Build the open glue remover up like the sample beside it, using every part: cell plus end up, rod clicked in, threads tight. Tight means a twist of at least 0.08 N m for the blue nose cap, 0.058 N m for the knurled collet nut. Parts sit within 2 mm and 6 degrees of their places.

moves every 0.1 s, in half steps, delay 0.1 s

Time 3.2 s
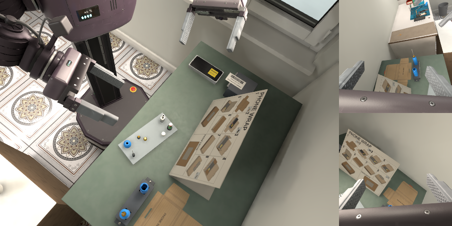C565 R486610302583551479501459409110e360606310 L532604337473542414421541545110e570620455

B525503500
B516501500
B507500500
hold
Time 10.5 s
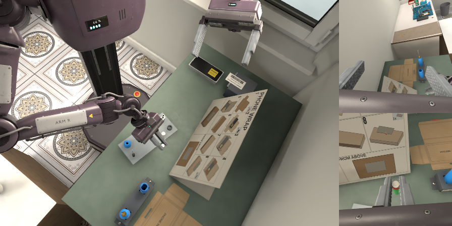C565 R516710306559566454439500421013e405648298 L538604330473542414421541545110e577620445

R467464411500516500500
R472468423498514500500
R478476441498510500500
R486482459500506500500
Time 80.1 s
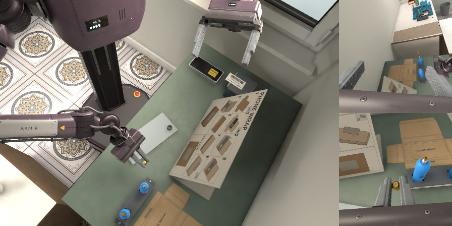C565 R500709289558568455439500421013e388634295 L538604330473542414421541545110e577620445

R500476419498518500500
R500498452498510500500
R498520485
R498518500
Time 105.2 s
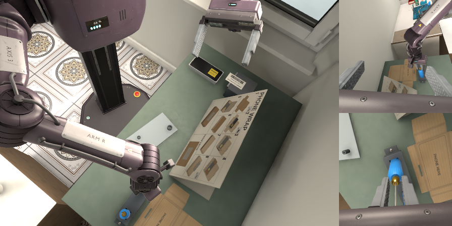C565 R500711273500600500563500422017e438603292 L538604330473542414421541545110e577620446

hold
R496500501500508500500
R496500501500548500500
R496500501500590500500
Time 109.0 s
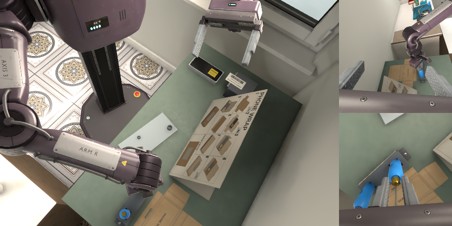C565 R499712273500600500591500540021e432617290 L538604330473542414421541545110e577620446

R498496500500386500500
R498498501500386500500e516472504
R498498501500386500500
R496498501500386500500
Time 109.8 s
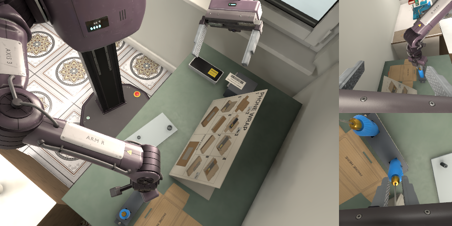C565 R500711273500600500445500583021e437605291 L538604330473542414421541545110e577620446

R498498501500386498500e502504500
R494500500500386500500e504504501
R496498501500386500500e504504501
R498498501500386500500e506502501
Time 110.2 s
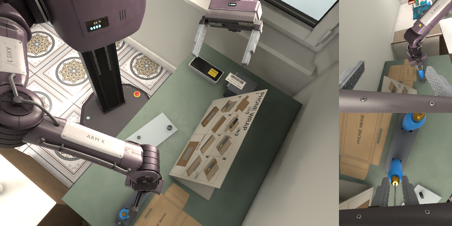C565 R499711273500600500401500511021e437603291 L538604330473542414421541545110e577620446

R498498501500386500500e506500501
R498498501500386500500e506504501
R496500501500386500500e504504501
R496500499500384498500e502504500
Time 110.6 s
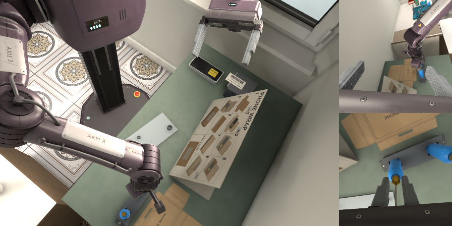C565 R500711273499600500427500432021e438603292 L538604330473542414421541545110e577619446

R498498500500384498500e502500500
R498498501500386500500e504498501
R498498501500386500500e506504501
R498498501500386500500e504502501
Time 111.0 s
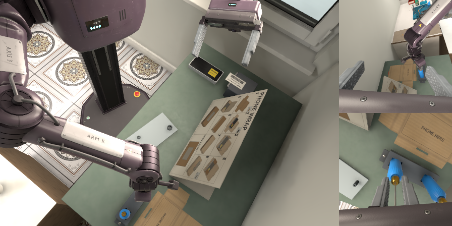C565 R499711273500600500495500400021e437603292 L538604330473542414421541545110e577620446

R496498501500392500487e504500501
R498498501500432500500
hold
R498500501
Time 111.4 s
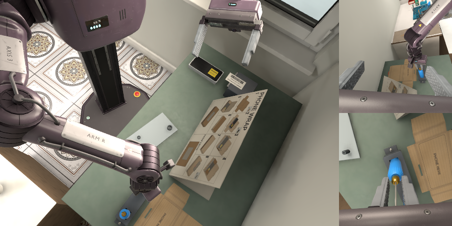C565 R500711273500600500563500422021e438602292 L538604330473542414421541545110e577619446

hold
hold
R498500501500508500500
R498500501500548500500
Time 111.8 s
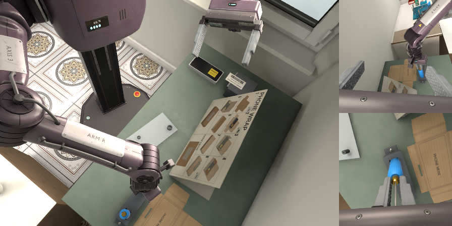C565 R500711273500600500562500422014e438602292 L538604330473542414421541545110e577619446

R498500501500592498500
R496500501500610498500
R496500501500614500500
R496500501500614500500
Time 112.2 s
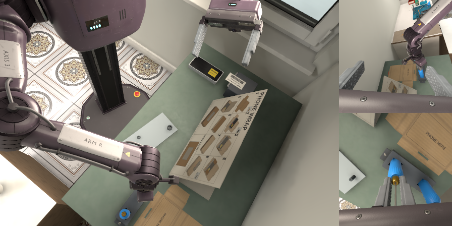C565 R500711273500600500500500400014e435607290 L538604330473542414421541545110e577619446

R498500501500614500500
R498500501500614500500
R498500501500614500500
R496500501500616500500e504514501
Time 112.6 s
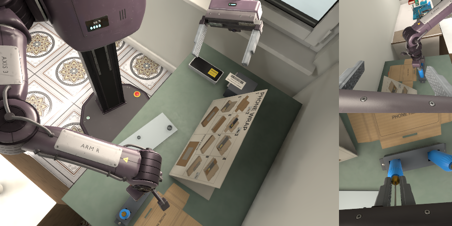C565 R500711273500600500431500428014e433613290 L538604330473542414421541545110e577619446

R496500501500616500500e506506501
R498500501500614500500e508502502
R498500501500614500500e505500503
R498500501500614500500e508504502
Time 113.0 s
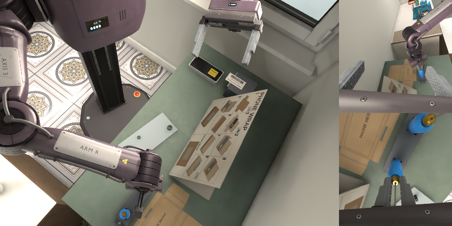C565 R500711273500600500402500518014e433615290 L538604330473542414421541545110e577620446

R498500501500614500500e505496503
R498498501500614500500
R498500501500614500500e508504502
R496500501500614500500e506500501
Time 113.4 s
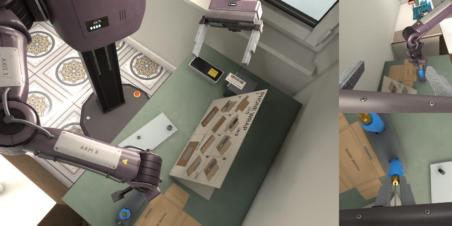C565 R500711273500600500450500587014e433616290 L538604330473542414421541545110e577619446

R496498501500616500500e506500501
R498498501500616500500e508502502
R498498500500614500500e505500503
R498498501500614500500e504502501 Le501506488
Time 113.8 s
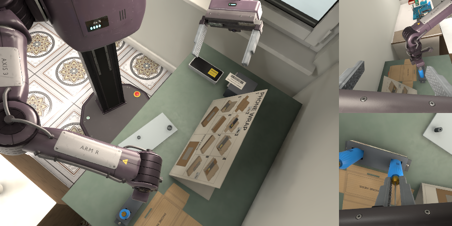C565 R500711273500600500524500597013e433615290 L538604330473542414421541545110e577619446

R498498501500616500500
R498500501500616500500e497520503
R496500501500608500500
R496498501498566500500
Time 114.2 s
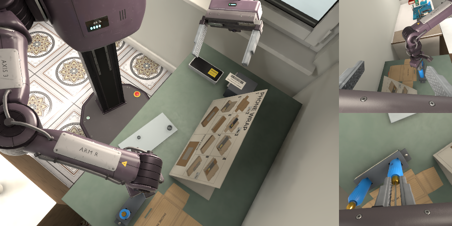C565 R500711273500600500594500535013e432618290 L538604330473542413421541545110e577620445

R498498501500524498500
R498498501500504498500
hold
hold
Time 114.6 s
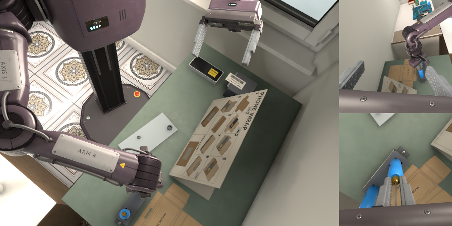C565 R500711273500600500599500516014e431620290 L538604330473542414421541545110e577620445

R498498500500500500514
R498498500500500500507
hold
hold
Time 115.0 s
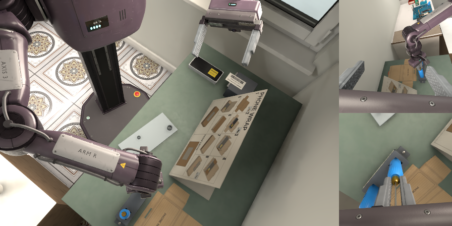C565 R500711273500600500599500516021e432619290 L538604330473542414421541545110e577620445

R496500501
hold
hold
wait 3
R498498501500452500500
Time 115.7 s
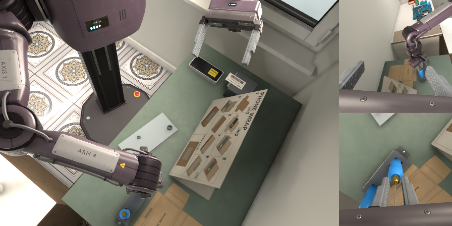C565 R500711273500600500599500516020e431620290 L538604330473542414421541545110e577620445

R498498501500404500500e512478501
R498498501500386500500
R498498501500394500479
R498498501500434500500
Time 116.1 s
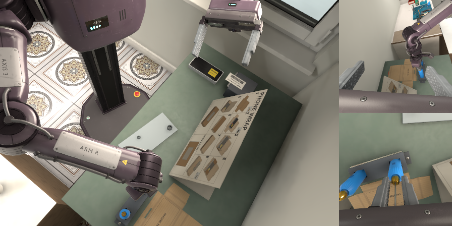C565 R499711273500600500567500574020e433616290 L538604330473542414421541545110e577620445

hold
R496500501500496500500
hold
hold
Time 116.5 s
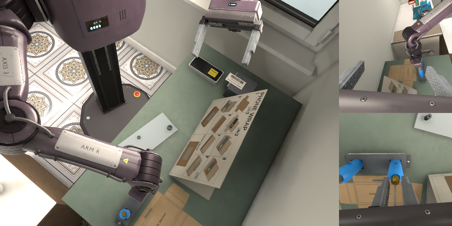C565 R500711273500600500551500586020e433614290 L538604330473542414421541545110e577620445

hold
hold
R498498501500508500500
R498498501500540500500
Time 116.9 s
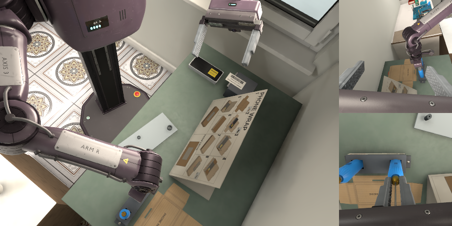C565 R500711273500600500552500586013e433614290 L538604330473542414421541545110e577620445

R498498501498572500500e500512502
R498498501500586498500
R498498501500584498500
R496498501500572500500
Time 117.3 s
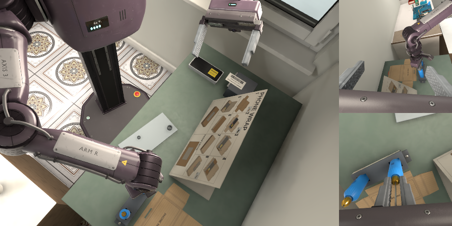C565 R500711273500600500588500548014e432617290 L538604330473542414421541545110e577620445

R496498501500556500500
R498500501500532500500
hold
hold
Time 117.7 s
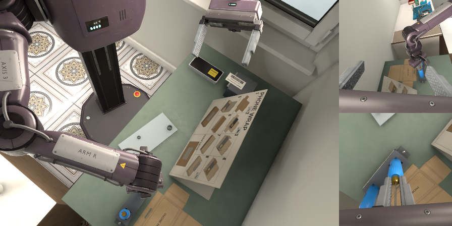C565 R500711273500600500599500516013e432620290 L538604330473542414421541545110e577620445

hold
R496498501500516500500
R496498501500530500500
R498500501500522498500
hold
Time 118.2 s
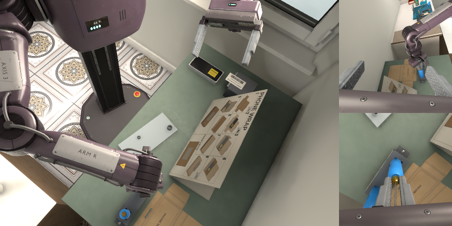C565 R499711273499600500600501505013e432621290 L538604330473542414421541545110e577620445

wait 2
R498500501500500500500
hold
R498500501500500500514
R498498501500500500508
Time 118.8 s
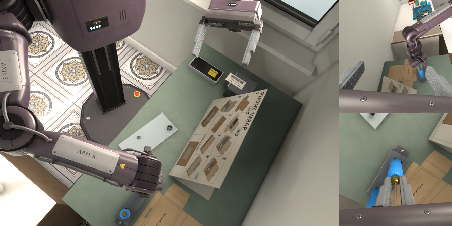C565 R500711273500600500600500502013e431621290 L538604330473542414421541545110e577620445

hold
hold
hold
hold
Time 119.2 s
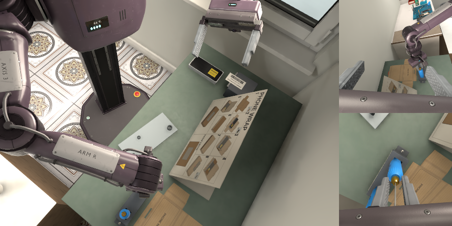C565 R500711273500600500600500502021e431621290 L538604330473542414421541545110e577620445

R496500499
hold
hold
hold
R498480501500500500524e500484500
